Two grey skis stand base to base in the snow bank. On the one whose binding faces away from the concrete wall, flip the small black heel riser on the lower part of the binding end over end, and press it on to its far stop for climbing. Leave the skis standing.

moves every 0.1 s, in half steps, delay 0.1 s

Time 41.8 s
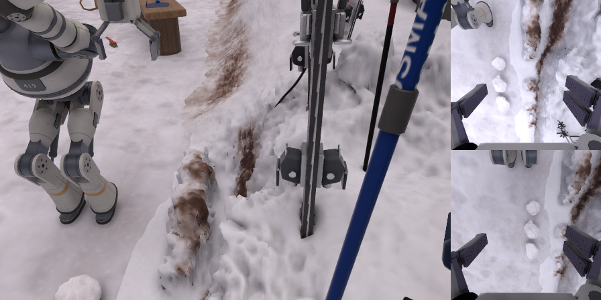C534 R342576446500600500600500496120e280536468 L440568458500600500600500495120e377534465

hold
R500504500 L500504500e497492507
R499514498e498518494 L500514500e492480521
R499528498e500534488 L499526498e490482530
R499540498e499550484 L501538497502500499500e492504521
R501550497502500499500e498556482 L501548497e496532500
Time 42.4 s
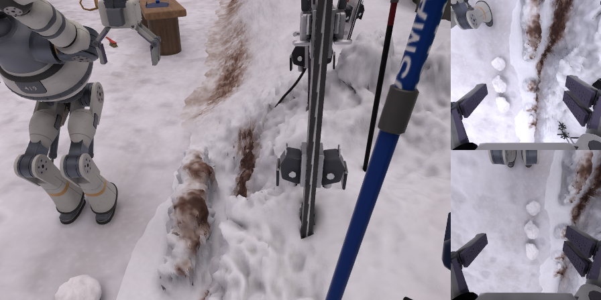C534 R342581445500600500600500496120e280542466 L440573458500600500600500496120e376532469

R501560497e495560482 L499560498e495554482
R502556499e497556483 L499554498e498560478
R500552500e499556484 L499552498e501564476
R500546500e500554486 L500546500e504564476
R499550498e499556484 L500550500e505566473
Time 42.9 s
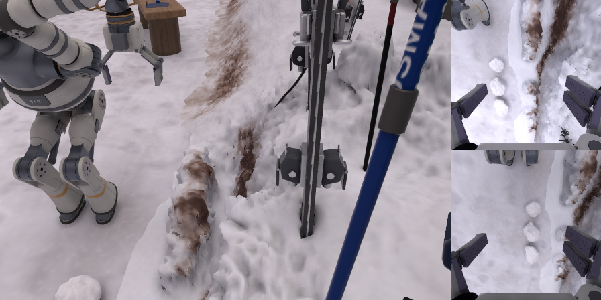C534 R342595445501600501600499496120e279556461 L440586458501600500600499495120e375546464

R500546500501500502500e500552486 L500546500e506564475
R500544500e500550486 L500544500e506562475
R501542502e500548486 L500542500e505560478
R500542500e499548487 L500542500e506558480
R501544502e498550485 L500546500e508560479
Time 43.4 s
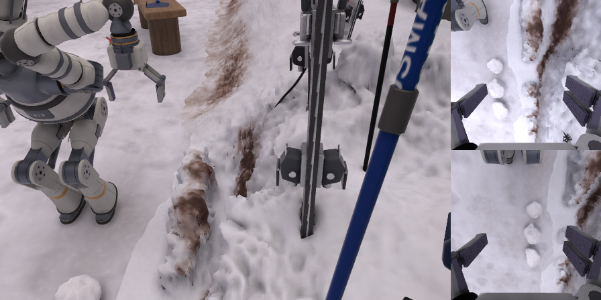C534 R342606445500600501600500496120e279569458 L440598458501600500600499495120e376562458

R500540500e499548487 L501542502e508556479
R499538503e497544488 L501540502e507552481
R499538503500500500500e497542488 L501538502e507548484
R499538503e497542488 L499538503e505546485
R501534502498500501500e498540489 L499534503498500501500e504542488
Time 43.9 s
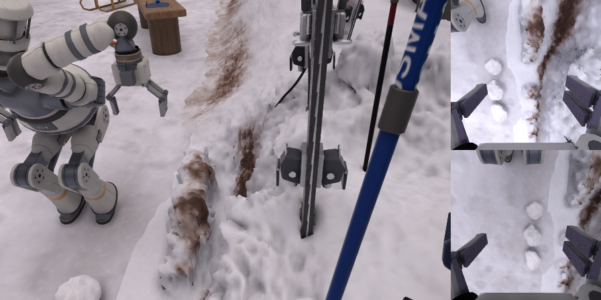C534 R342616445500600501600500496120e278580455 L440608458501600500600499495120e377575453

R500526500e500534493 L499526503e505534492
R501514502 L501516502
hold
hold
hold
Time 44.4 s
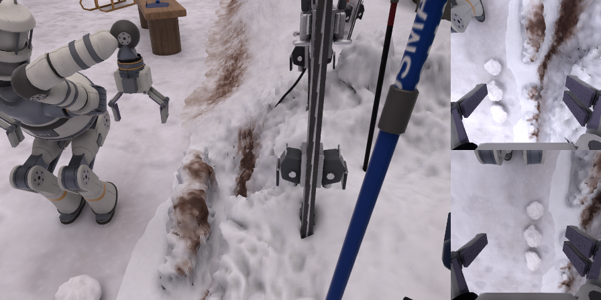C534 R342619446500600500600500496120e279584454 L440611458500600499600500495120e378579452

hold
R500502500
L508502497500500496460
L535508488499500487460
L563514477498500475460
L590520467495502465460e521530480
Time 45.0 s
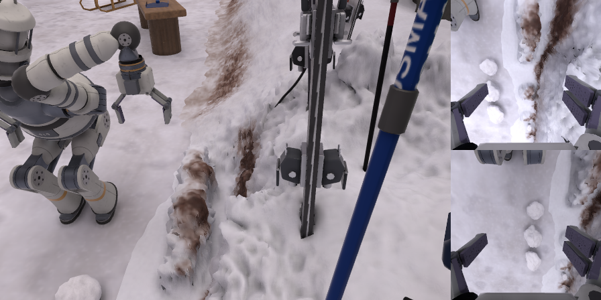C534 R342619446500600500600500496120e279584454 L445612457506600499600494495112e378580452

L606524462493502459460e531548471
L612526460494502457460e534560467
L608526461494502457460e527558471
L600524463494502457460e517550478
L595524464494502457460e513552480
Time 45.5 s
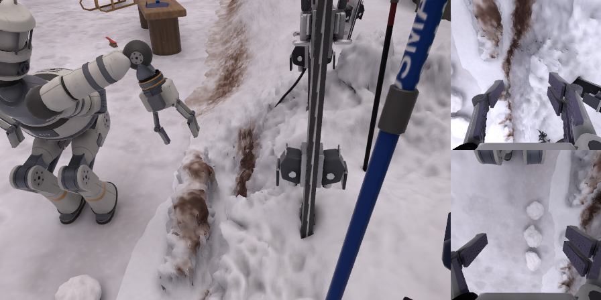C534 R342619446500600500600500496120e279584454 L470618448538592495592462495067e386590446

L588524464494502457460
L584524464493502455460
L577524465493502455500
Re500500500 L572524469494502457500e502566485
L568524469494502457500e501570487
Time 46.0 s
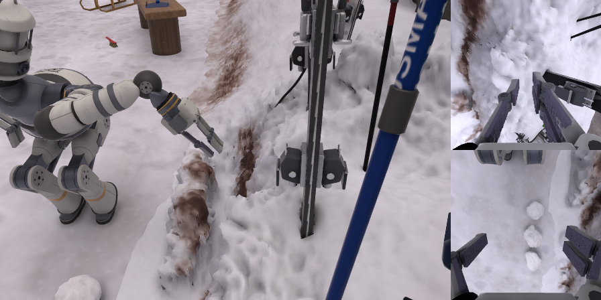C534 R342619446500600500600500496120e279584454 L493625438570571490571430496000e389606441

L564524470494502457500e501576490
L557524471494502457500e498578494
L552524474494502457500e503582498
L548522475494502457500e504586502
L543522475494502457500
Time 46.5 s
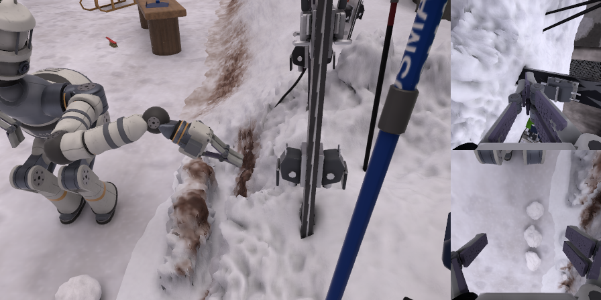C534 R342619446500600500600500496120e279584454 L507631431590542486542409499000e390625440

L537524477494502457500
L533522477494502457500
L528522477494502457500
L525522480493504459500
L519524481493504459500
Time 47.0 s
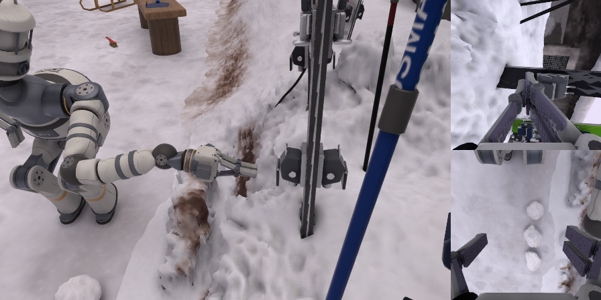C534 R342619446500600500600500496120e279584454 L515636426598510484511401502000e392642443

L514524482495504458500
L513522483494502457500
L511520484495502458500
L507520484495502458500
L503520486496502460500
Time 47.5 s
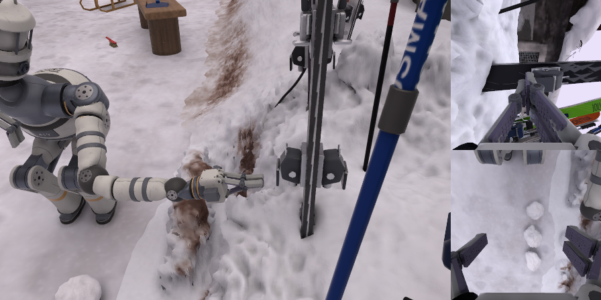C534 R342619446500600500600500496120e279584454 L518641421594472483473404508000e400658452

L501516490497502464500
L498508494496502472500
L498504497
hold
hold
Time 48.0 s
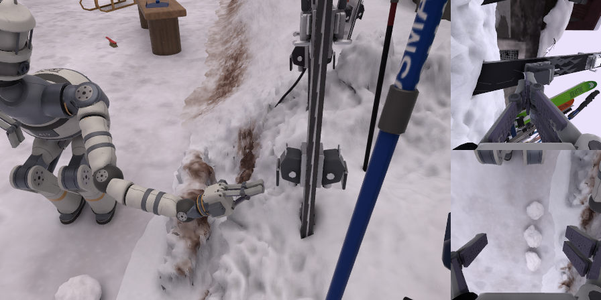C534 R342619446500600500600500496120e279584454 L518644420587453483454412510000e407660456

L517490482500502500500
L536482468
L549476469
L551478480
L547480489
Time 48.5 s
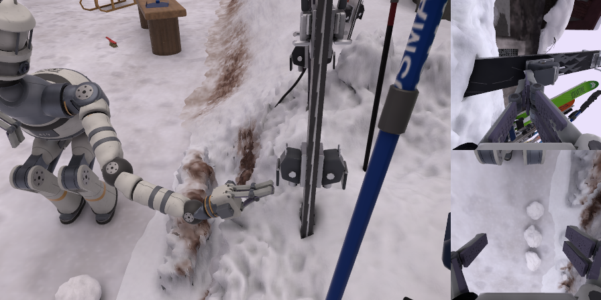C534 R342619446500600500600500496120e279584454 L526640415587453483454412511000e419652457

L538482493
L520484494
L503486498
L485490502
L474494504
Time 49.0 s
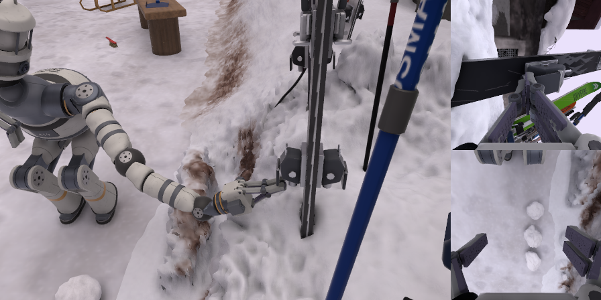C534 R342619445500600500600500496120e279584454 L531637414587454483455411511000e425648459

L465490508499500498500
R498500501499500498500 L460484508
L459478509
L460470511e449520487
L464462511e457516492
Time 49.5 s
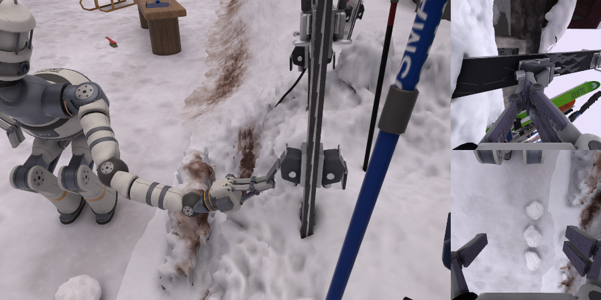C534 R342619445500600500600500496120e279584454 L522635416587455482456411511000e410654453

L470456509
L478452507
L486450504
L493450504
L502452503
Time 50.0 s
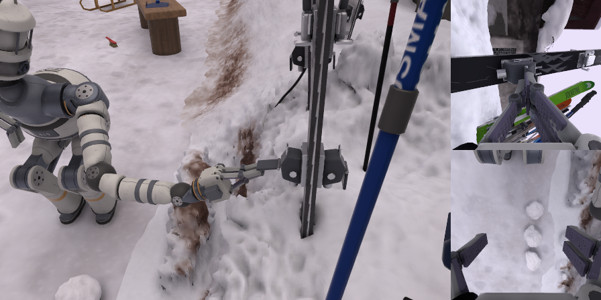C534 R342619446500600500600500496120e279584454 L517625417587454482455411511000e404654451

L512456500
L518460498
L522468498
L522478498
L521484496
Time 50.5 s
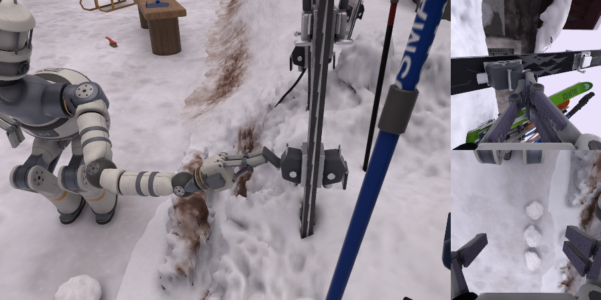C534 R342619446500600500600500496120e278584454 L520616416587453483455412511000e407649449

L518488498
L513492499
hold
hold
L490498504500502500540
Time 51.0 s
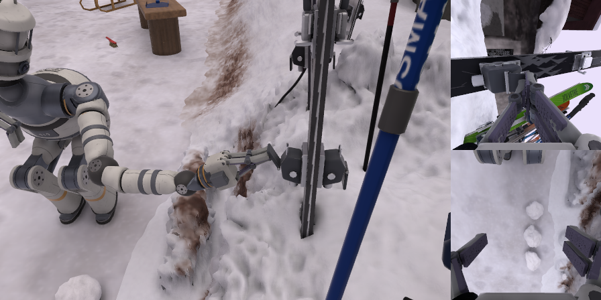C534 R342619445500600500600500496120e278584454 L521616416587453483454412511000e408648449

L468502509500502500540e469532503
L439510512500502500540e441546504
L423516513503500501540e425548505
L421516514500500500540e424540507
L430516513500500500540e432530508
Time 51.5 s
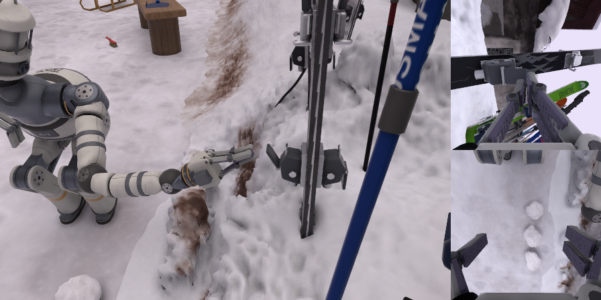C534 R342619446500600500600500496120e279584454 L507617419587453482455412511025e395657450

L447514510500498500540e448520507
L463510509500498500540e463512505
L482508505500498500540e479504501
L493504500500500500540e493500500
L500502500500500500525e499498498
